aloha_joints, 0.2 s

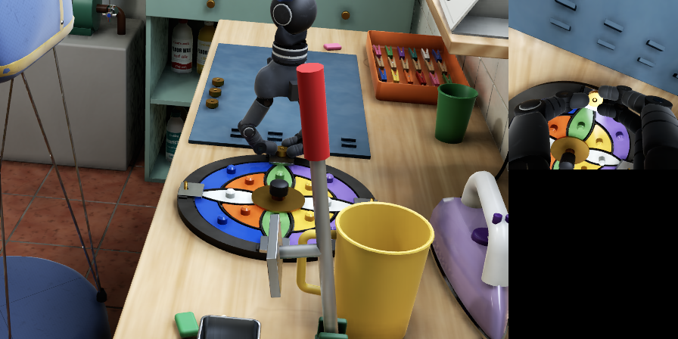R joints 105 44 -110 112 -77 6 131, 708 -245 864, 0 1 -100, 90 43 0, 12, tips 0 -18 157, 15 17 159, -15 17 159. Torso joints 612. Base. Camera 869 -1579 1522, -14 88 -46, 98 19 7
[1.831, 0.771, -1.921, 1.955, -1.345, 0.109, 2.294, 0.08, 0.000, -0.018, 0.157, 0.015, 0.017, 0.159, -0.015, 0.017, 0.159, 0.612, 0.000, 0.000, 0.000]

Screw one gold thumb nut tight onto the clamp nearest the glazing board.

[1.898, 0.745, -2.021, 1.956, -1.280, 0.137, 2.622, 0.00, 0.000, -0.007, 0.151, 0.015, 0.008, 0.154, -0.015, 0.008, 0.154, 0.613, 0.000, 0.000, 0.000]
